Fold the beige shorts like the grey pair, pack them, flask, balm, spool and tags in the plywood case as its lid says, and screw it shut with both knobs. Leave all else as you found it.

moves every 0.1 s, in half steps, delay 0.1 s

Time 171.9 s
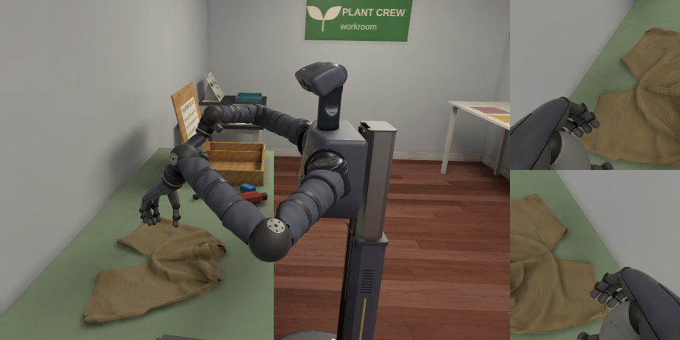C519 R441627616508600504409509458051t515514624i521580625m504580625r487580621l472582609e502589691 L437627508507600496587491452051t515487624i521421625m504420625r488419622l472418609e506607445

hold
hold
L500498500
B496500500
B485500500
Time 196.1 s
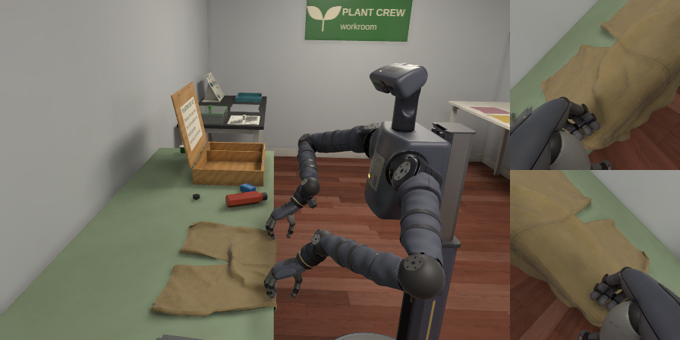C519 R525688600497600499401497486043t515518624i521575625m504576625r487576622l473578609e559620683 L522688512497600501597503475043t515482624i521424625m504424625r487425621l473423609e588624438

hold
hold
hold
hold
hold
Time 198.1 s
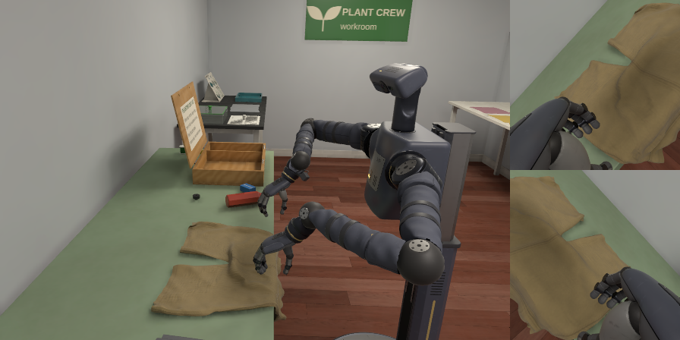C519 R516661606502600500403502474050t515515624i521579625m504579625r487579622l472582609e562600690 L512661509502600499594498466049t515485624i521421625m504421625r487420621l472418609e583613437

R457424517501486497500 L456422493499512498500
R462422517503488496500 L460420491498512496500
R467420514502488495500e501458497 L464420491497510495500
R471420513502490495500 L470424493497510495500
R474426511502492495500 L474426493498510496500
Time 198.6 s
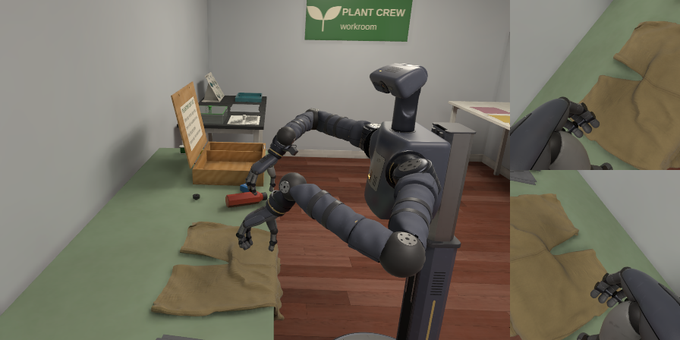C519 R506640610505600502407506462052t515513624i521580625m504581625r487581622l472583609e563589690 L501640506505600497590494456052t514487624i521420625m504420625r487420621l472417609e573610440

R479436511502492495500 L479436495498506496500
R482448509 L482446496498504496500e474480511
R489470505500498500500 L489470496
L497490499
L500500500500500500500
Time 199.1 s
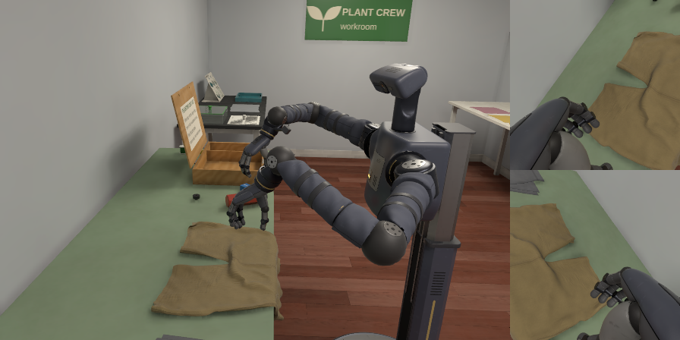C519 R501627612508600503410508458052t515513624i521580625m504581625r487581622l472583609e563586689 L497627505508600495587491451052t514487624i521420625m504420625r487420621l472417609e567606443

R502500499
L500500500 B501500500
B509500500
B524500500
R494502501 B539500500
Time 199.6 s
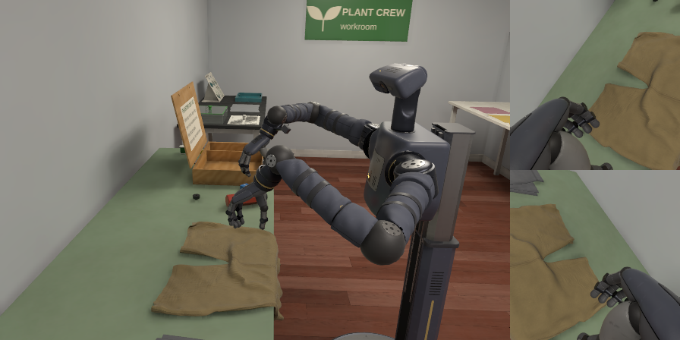C519 R499626612507600503409508458052t515513624i521580625m504581625r487581622l472583609e558586689 L494626505507600496587492451052t514487624i521420625m504420625r487420621l472417609e563606443

B549500500
B551500500
B546500500
B535500500
B519500500
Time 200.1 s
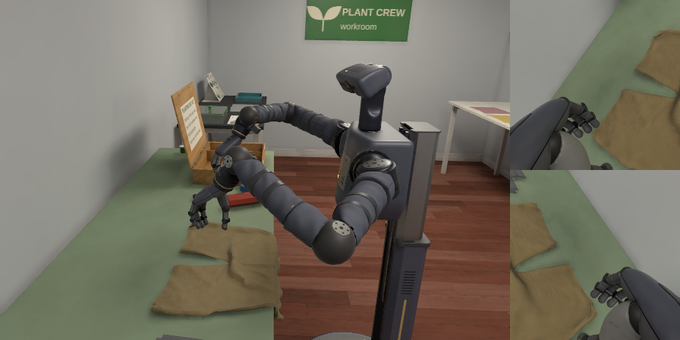C519 R472628613508600503410509458052t515513624i521580625m504581625r487581622l472583609e534586690 L467628506508600496587491451052t514487624i521420625m504420625r487420621l472417609e539606444

hold
R509496500
hold
hold
hold
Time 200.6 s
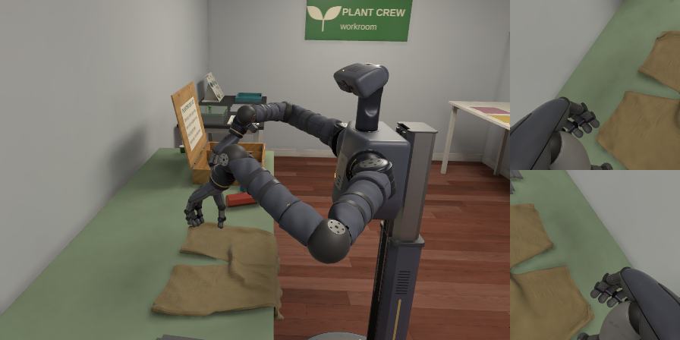C519 R472627613507600503410508458052t515513624i521580625m504581625r487581622l472583609e533586690 L468627506508600496587491451052t514487624i521420625m504420625r487420621l472417609e537606444

R490520494500504500500 L490520507500496500500
R485538488499508503500 L487538513501492502500
R475560481500512504500 L477562521502488504500
R466578477498516505500 L468578525503484505500
R461588472498516505500 L463588530503484505500
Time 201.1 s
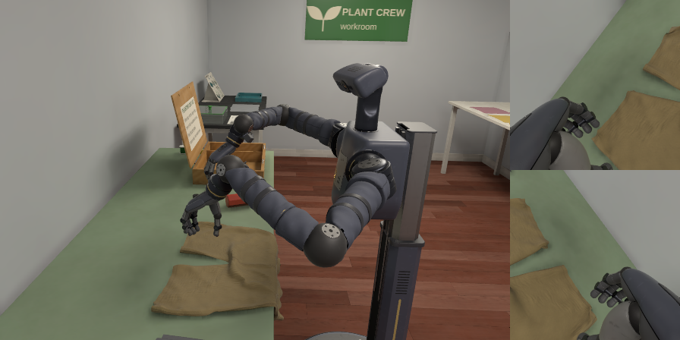C519 R466639610505600502406506466052t515513624i521580625m504581625r487581622l472583609e528590687 L462639510506600497591494459052t514487624i521420625m504420625r487420621l472417609e535611446

R461588472498516505500e468536471 L464588531501484506500
R464586473498518505500e466536468 L466586531501482506500
R467586474498518505500e468540463 L468586530501482506500e488522513
R469588473498516505500e469544462 L471588531503484505500e483542529
R469588473500514504500 L471586531502486504500
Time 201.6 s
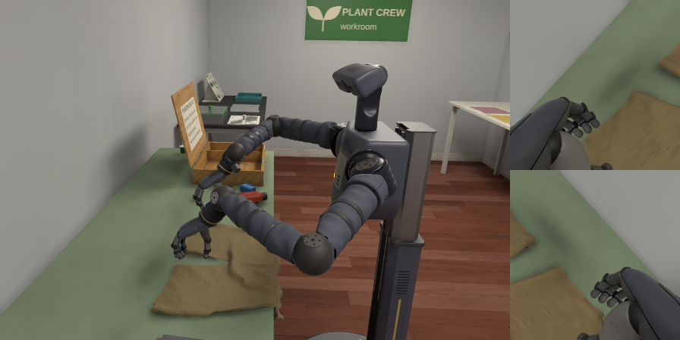C519 R456663602502600500402502481052t515513624i521580625m504581625r487581622l472583609e519601677 L453663518501600500596499474052t514487624i521420625m504420625r487420621l472417609e530621453

R472588471499512503500 L474590533501488502500
R475584472499510503500 L477584534499490503500
R482568478501508502500 L484570530499492503500
R487550484500506500500 L488550522
R494526492 L494526510500498500500
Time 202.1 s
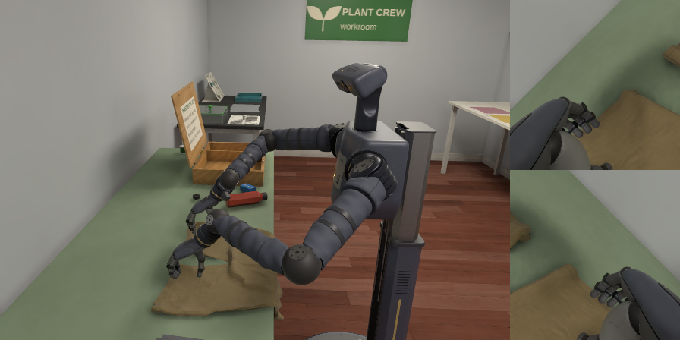C519 R450683596501600500401501490052t515513624i521580625m504581625r487581622l472583609e514613667 L447683526500600500598500482052t514487624i521420625m504420625r487420621l472417609e527633462

hold
hold
hold
hold
hold
R500516500e498502496 L500516500
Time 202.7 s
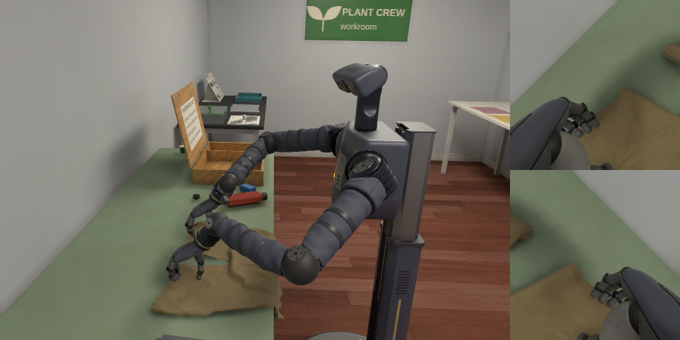C519 R450684596501600500401501490052t515513624i521580625m504581625r487581622l472583609e514614666 L447684527500600500598500482052t514487624i521420625m504420625r487420621l472417609e526633463

R500532500e498510492 L500532500
R502540499e500518491 L501542502
R502538499 L501538502
R500524500 L503524501
hold
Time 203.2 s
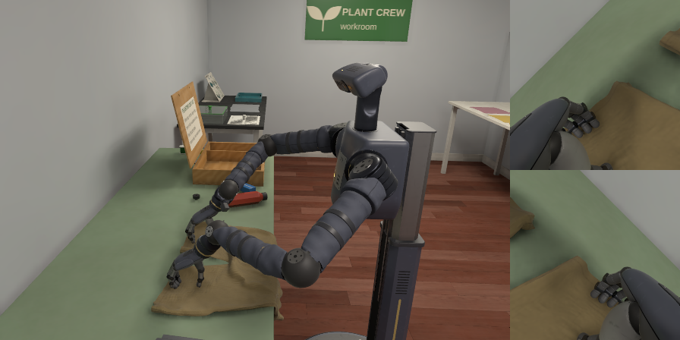C519 R450691596500600500401500490052t514513624i521579625m504580625r487581622l472583609e513617665 L447691527500600500598500482052t514487624i521420625m504420625r487420621l472417609e527636464

Lt501500501
Rt501500500
R498508501 L499510498
R494508501 L493510499i500500501
R485508501i500501500m501500501 L487510500m500499501
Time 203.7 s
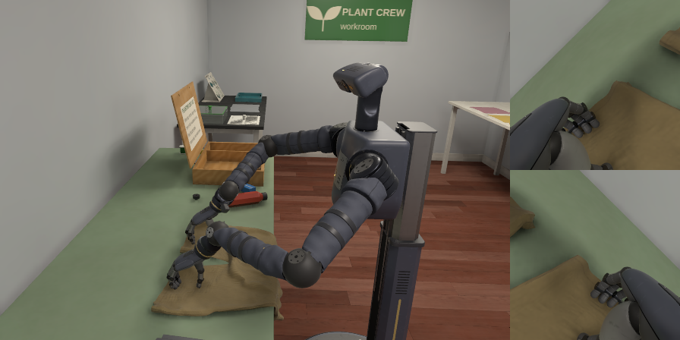C519 R450691596500600500401500490052t515513624i521580625m504580625r487581622l472583609e513617664 L447691527500600500598500482052t515487625i521420625m504420625r487420621l472417609e527636465

R474508502 L475510499t501499500
R465508502 L466510499t501498500
R461508502t500502500i500502500 L462510499t500497500i500497500
R459508503i500503500m500503501 L462510499
R462508504t500503500 L462510499m500498501e479494520
